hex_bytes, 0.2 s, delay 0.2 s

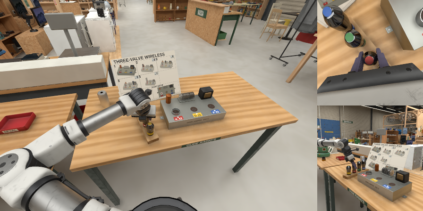R -67 514 476, 2 91 42, 100 0 -5, 36. Base. Head 6 42. Camera 590, 0 67 74, 100 0 0

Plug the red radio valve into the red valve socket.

87880C6FE800800800FF1800800800800800
